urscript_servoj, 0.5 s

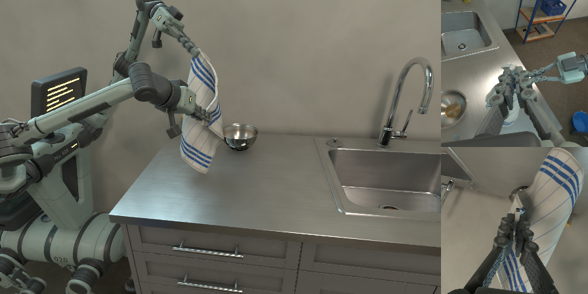R joints 134 29 -120 48 -16 74 -60, 701 -124 1149, 33 76 -56, -94 30 -15, 3. L joints 142 11 -94 43 117 -74 33, 657 -19 1309, 69 -46 -55, -32 -88 34, 4. Torso joints 188. Camera 862 -822 1406, -15 89 -44, 99 16 -2
servoj([2.3343, 0.5092, -2.0929, 0.8324, -0.2713, 1.2926, -1.0495]) # right
rq_move(249) # right
servoj([2.4788, 0.1861, -1.6379, 0.7560, 2.0424, -1.2844, 0.5727]) # left
rq_move(246) # left
set_torso([0.188])

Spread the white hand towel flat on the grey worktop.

servoj([2.5661, 0.5594, -2.1223, 1.0231, -0.5646, 1.4221, -0.9831]) # right
rq_move(253) # right
servoj([2.5745, 0.2195, -1.7108, 0.9524, 1.9899, -1.4417, 0.7845]) # left
rq_move(255) # left
